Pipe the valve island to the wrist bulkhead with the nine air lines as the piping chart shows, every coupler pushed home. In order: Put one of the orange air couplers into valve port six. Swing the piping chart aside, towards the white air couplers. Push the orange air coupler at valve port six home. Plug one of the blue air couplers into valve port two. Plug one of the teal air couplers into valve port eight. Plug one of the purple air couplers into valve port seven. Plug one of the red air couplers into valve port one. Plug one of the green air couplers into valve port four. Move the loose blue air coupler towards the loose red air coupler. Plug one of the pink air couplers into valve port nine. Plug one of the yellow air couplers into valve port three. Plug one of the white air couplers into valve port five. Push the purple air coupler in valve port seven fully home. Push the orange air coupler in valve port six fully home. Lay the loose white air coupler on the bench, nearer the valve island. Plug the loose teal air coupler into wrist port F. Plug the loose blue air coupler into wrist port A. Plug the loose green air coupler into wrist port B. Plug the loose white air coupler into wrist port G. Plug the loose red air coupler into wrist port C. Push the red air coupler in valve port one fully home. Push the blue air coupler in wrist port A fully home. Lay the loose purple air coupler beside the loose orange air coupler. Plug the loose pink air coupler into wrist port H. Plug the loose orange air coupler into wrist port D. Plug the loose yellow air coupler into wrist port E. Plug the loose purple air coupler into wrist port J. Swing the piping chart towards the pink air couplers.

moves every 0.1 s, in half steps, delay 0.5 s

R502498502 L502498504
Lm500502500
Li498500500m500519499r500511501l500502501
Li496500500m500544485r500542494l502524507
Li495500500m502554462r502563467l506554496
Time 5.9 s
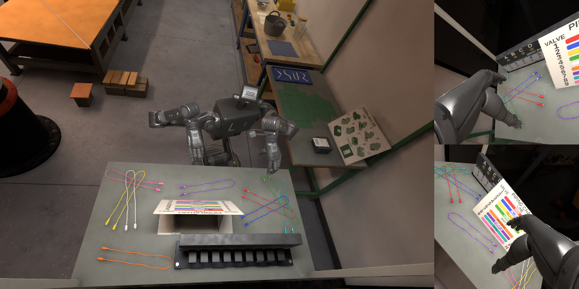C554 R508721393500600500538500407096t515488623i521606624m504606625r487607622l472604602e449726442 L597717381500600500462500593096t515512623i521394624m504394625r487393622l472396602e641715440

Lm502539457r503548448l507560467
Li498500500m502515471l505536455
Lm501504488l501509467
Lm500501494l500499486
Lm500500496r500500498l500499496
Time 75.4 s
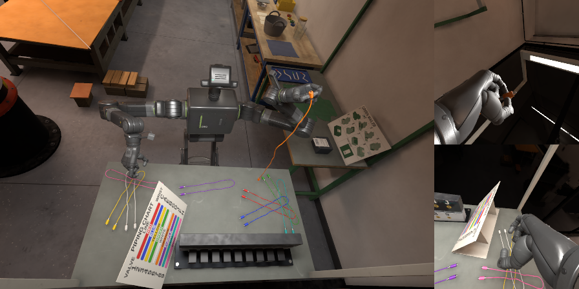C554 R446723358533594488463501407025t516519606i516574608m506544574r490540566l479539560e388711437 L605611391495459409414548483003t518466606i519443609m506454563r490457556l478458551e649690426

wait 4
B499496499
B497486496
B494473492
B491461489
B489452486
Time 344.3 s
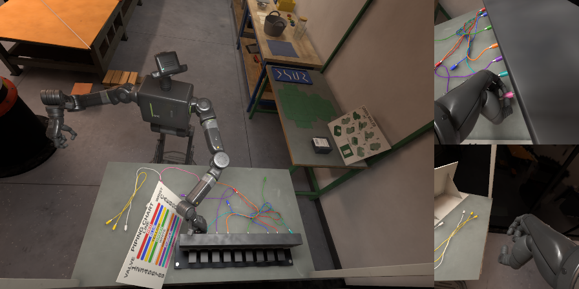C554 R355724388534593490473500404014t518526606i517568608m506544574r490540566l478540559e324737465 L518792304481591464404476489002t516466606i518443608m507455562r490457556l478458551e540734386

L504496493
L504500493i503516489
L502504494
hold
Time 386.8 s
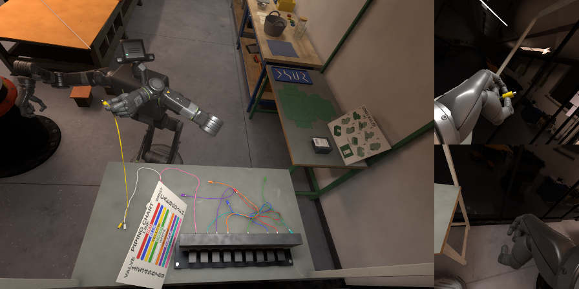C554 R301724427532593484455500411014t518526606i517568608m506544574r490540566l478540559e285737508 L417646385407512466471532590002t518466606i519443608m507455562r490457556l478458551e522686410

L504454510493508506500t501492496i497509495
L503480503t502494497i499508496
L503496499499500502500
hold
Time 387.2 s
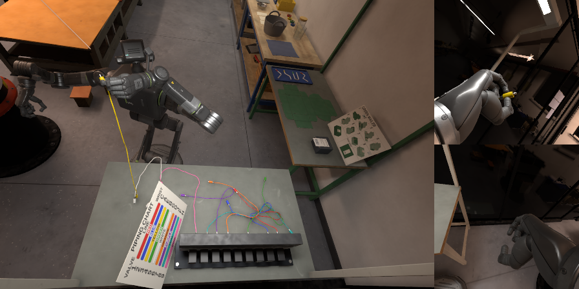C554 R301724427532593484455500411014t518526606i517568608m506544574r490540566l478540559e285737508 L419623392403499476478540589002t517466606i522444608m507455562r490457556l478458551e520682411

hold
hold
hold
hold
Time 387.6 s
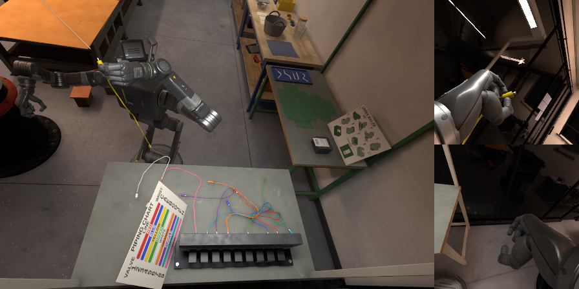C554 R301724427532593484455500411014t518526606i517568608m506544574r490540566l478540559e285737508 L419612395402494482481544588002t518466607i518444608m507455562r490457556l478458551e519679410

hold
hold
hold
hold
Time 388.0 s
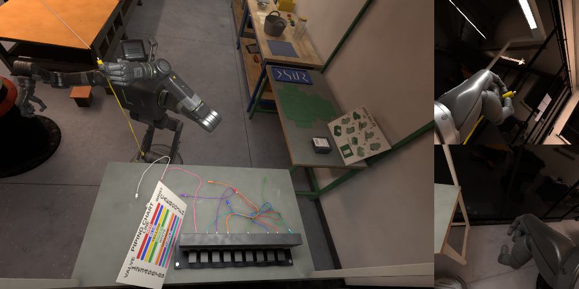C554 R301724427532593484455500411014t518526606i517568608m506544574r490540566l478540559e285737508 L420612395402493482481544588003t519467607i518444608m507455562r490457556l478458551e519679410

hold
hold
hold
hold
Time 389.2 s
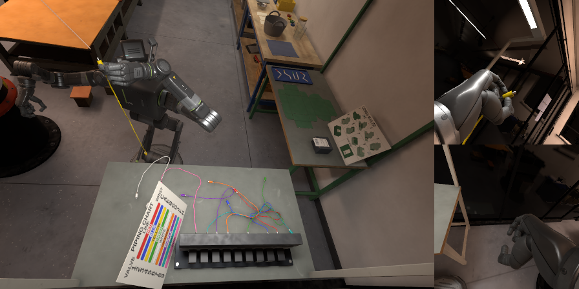C554 R301724427532593484455500411014t518526606i517568608m506544574r490540566l478540559e285737508 L420612395402493482481544588003t519467607i518444608m507455562r490457556l478458551e519679410

hold
hold
hold
hold
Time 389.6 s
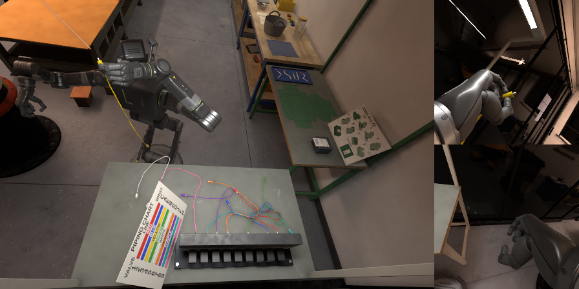C554 R301724427532593484455500411014t518526606i517568608m506544574r490540566l478540559e285737508 L420612395402493482481544588002t517467607i519444608m507455562r490457556l478458551e519679410

hold
hold
hold
hold
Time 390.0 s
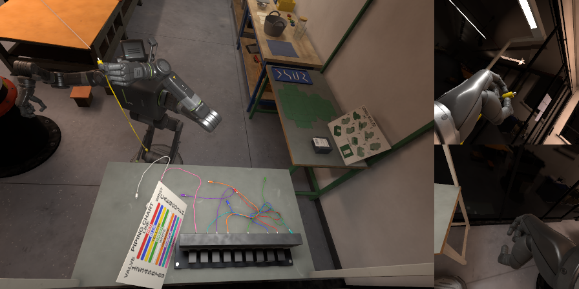C554 R301724427532593484455500411014t518526606i517568608m506544574r490540566l478540559e285737508 L420612395402493482481544588002t517467607i519444608m507455562r490457556l478458551e519679410

hold
hold
hold
Lt502493496
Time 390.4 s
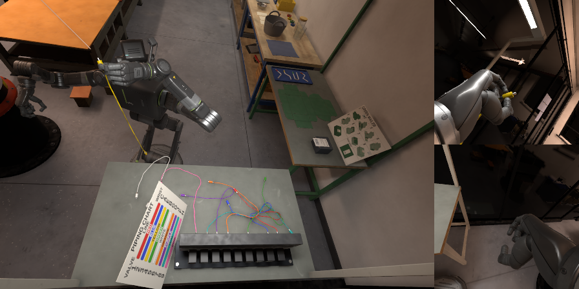C554 R301724427532593484455500411014t518526606i517568608m506544574r490540566l478540559e285737508 L420612395402493482481544588002t517467607i519444608m507455562r490457556l478458551e519679410

hold
hold
hold
hold
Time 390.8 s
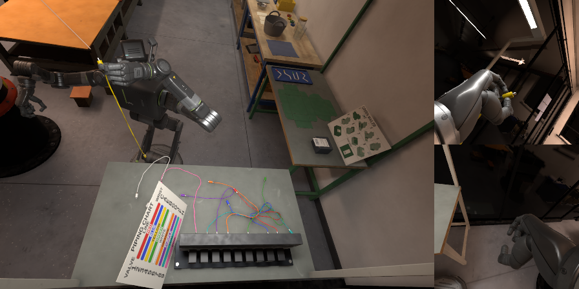C554 R301724427532593484455500411014t518526606i517568608m506544574r490540566l478540559e285737508 L420612395402493482481544588002t517467607i519444608m507455562r490457556l478458551e519679410

hold
hold
hold
hold
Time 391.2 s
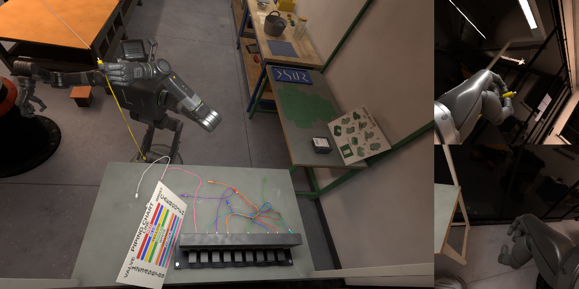C554 R301724427532593484455500411014t518526606i517568608m506544574r490540566l478540559e285737508 L420612395402493482481544588003t518467607i519444608m507455562r490457556l478458551e519679410

hold
hold
hold
hold
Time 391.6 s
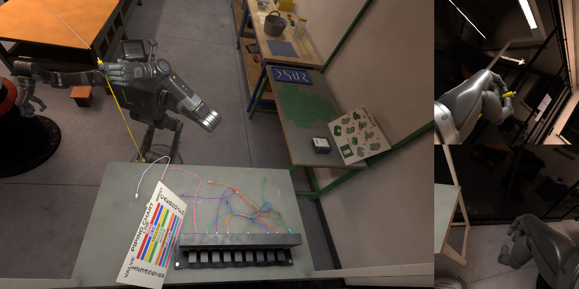C554 R301724427532593484455500411014t518526606i517568608m506544574r490540566l478540559e285737508 L420612395402493482481544588003t518467607i519444608m507455562r490457556l478458551e519679410

hold
hold
hold
hold
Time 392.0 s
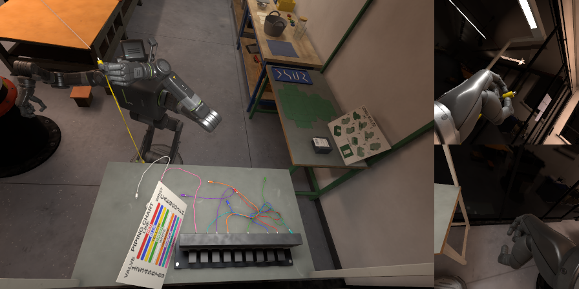C554 R301724427532593484455500411014t518526606i517568608m506544574r490540566l478540559e285737508 L420612395402493482481544588003t518467607i519444608m507455562r490457556l478458551e519679410

hold
hold
hold
hold
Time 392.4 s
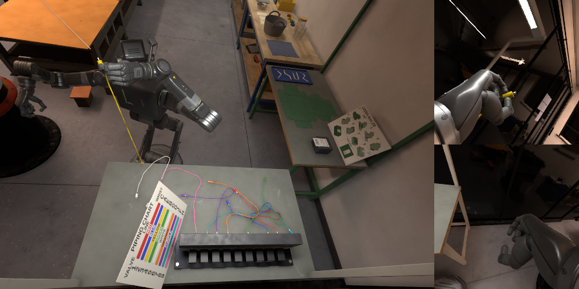C554 R301724427532593484455500411014t518526606i517568608m506544574r490540566l478540559e285737508 L420612395402493482481544588003t518467607i520444608m507455562r490457556l478458551e519679410

hold
hold
hold
hold
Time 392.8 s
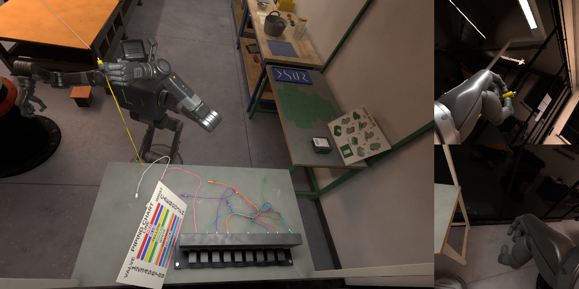C554 R301724427532593484455500411014t518526606i517568608m506544574r490540566l478540559e285737508 L420612395402493482481544588003t518467607i519444608m507455562r490457556l478458551e519679410

hold
hold
hold
hold
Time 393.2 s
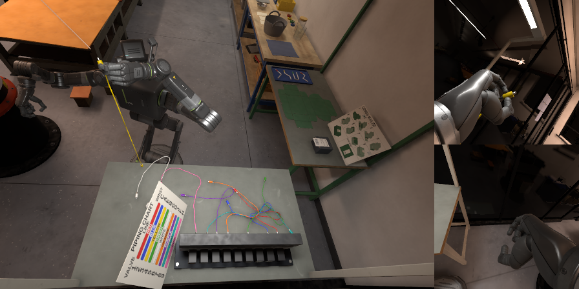C554 R301724427532593484455500411014t518526606i517568608m506544574r490540566l478540559e285737508 L420612395402493482481544588003t518467607i519444608m507455562r490457556l478458551e519679410

hold
hold
hold
hold
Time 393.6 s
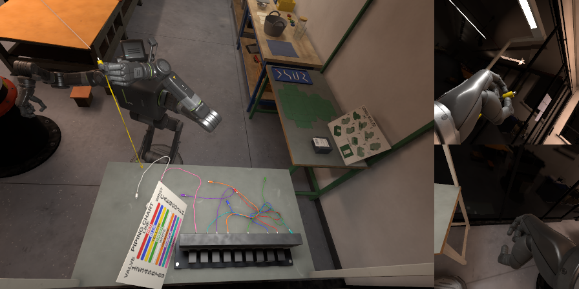C554 R301724427532593484455500411014t518526606i517568608m506544574r490540566l478540559e285737508 L420612395402493482481544588003t518467607i519444608m507455562r490457556l478458551e519679410

hold
hold
hold
hold
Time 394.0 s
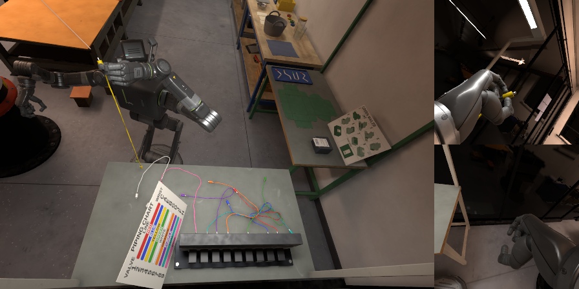C554 R301724427532593484455500411014t518526606i517568608m506544574r490540566l478540559e285737508 L420612395402493482481544588003t518467607i519444608m507455562r490457556l478458551e519679410

hold
hold
hold
hold
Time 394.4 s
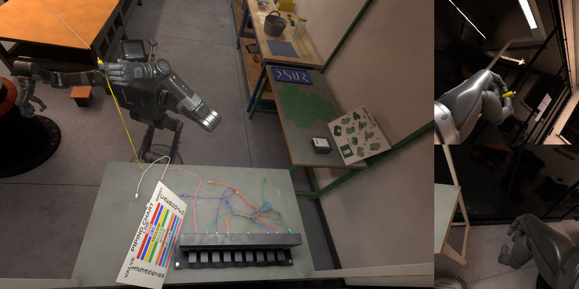C554 R301724427532593484455500411014t518526606i517568608m506544574r490540566l478540559e285737508 L420612395402493482481544588003t518467607i519444608m507455562r490457556l478458551e519679410

hold
hold
hold
B501504502
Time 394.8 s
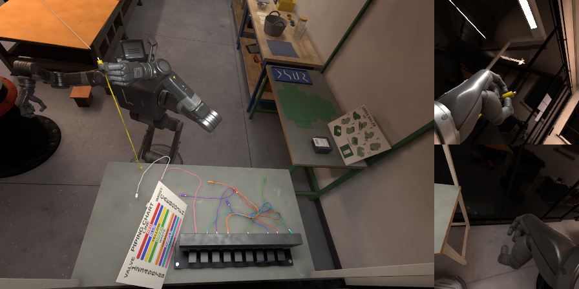C554 R301724427532593484455500411014t518526606i517568608m506544574r490540566l478540559e285737508 L420612395402493482481544588003t518467607i519444608m507455562r490457556l478458551e519679410

B502512506
B503521510
B504530514
B505539519
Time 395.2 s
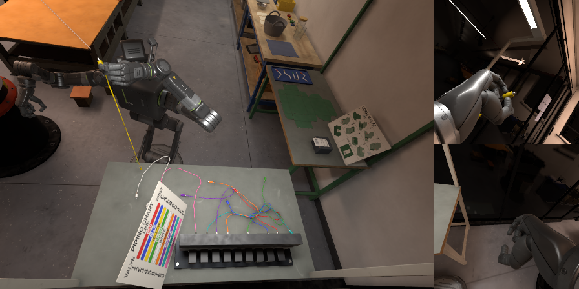C554 R301724427532593484455500411014t518526606i517568608m506544574r490540566l478540559e285737508 L420612395402493482481544588003t518467607i519444608m507455562r490457556l478458551e519679410

B506546523
B507552525
B507558528
B508564531
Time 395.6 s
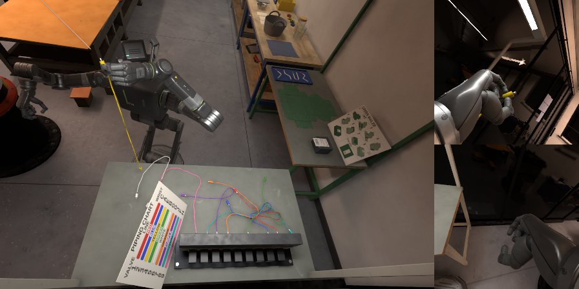C554 R305725423533593484456500410014t518526606i517568608m506544574r490540566l478540559e289737504 L423612394402494480480544587003t518467607i519444608m507455562r490457556l478458551e524679410

B508567533
B508568533
B508569533
Li501507497 B508569533
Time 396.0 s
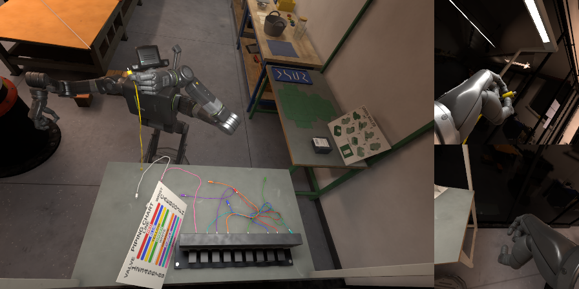C554 R328724408533593486462500408014t518526606i517568608m506544574r490540566l478540559e305737489 L448612386404493474474544586003t518467607i519444608m507455562r490457556l478458551e546680409

B508566532
B508563531
B508559529
B507554526
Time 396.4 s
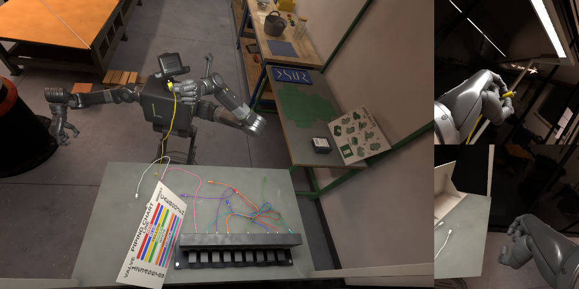C554 R361724389534593490471500404014t518526606i517568608m506544574r490540566l478540559e331737467 L483613378406493465466544583003t518467607i519444608m507455562r490457556l478458551e578680411

B506548523
B505541520
Li500508495 B504533516
B503524512
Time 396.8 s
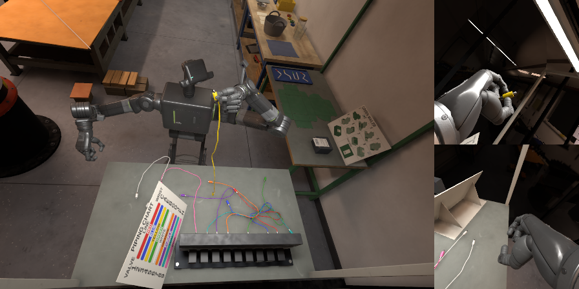C554 R397724373535593493480500402014t518526606i517568608m506544574r490540566l478540559e360737448 L520612374410493457458544580002t518466607i520443609m507455562r490457556l478458551e611679415

B502514507
hold
hold
hold
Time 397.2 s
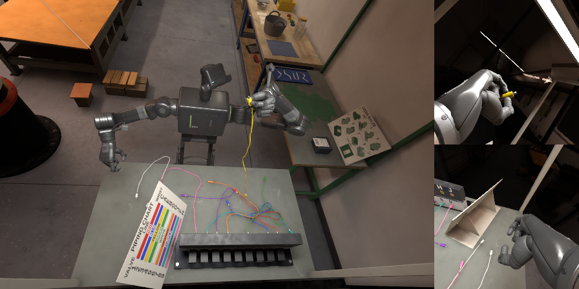C554 R424724364535594495487500401014t518526606i517568608m506544574r490540566l478540559e381737435 L547613373413493450453544576002t518466606i520443609m507455562r490457556l478458551e634679420

hold
hold
hold
hold
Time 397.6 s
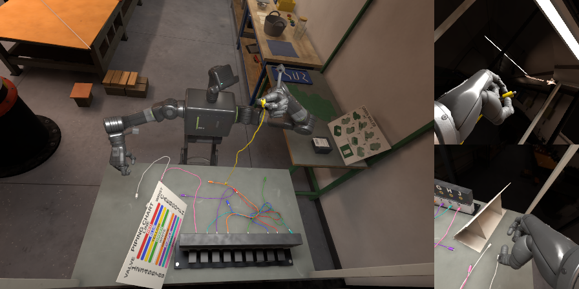C554 R434724361535593496489500401014t518526606i517568608m506544574r490540566l478540559e389737432 L556613373415493448451544575002t518466606i518444608m507455562r490457556l478458551e642679422

hold
hold
hold
hold
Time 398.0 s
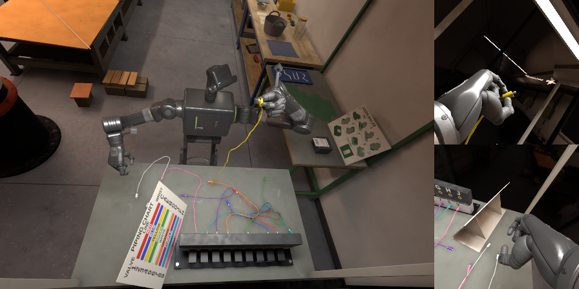C554 R432724361536593496489500401014t518526606i517568608m506544574r490540566l478540559e389737432 L554612374415493448451544575002t518466606i518444608m507455562r490457556l478458551e642679422

hold
hold
hold
hold
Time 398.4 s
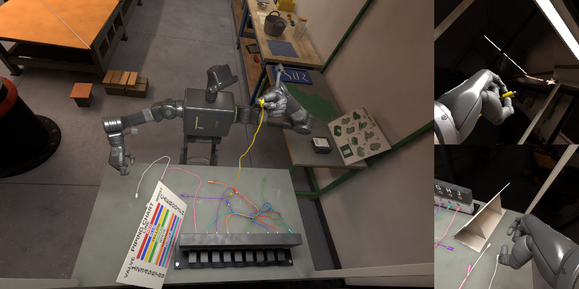C554 R433724361536593496489500401014t518526606i517568608m506544574r490540566l478540559e389737432 L555612373415493448451544575002t518466606i518444608m507455562r490457556l478458551e642679422

hold
hold
hold
hold
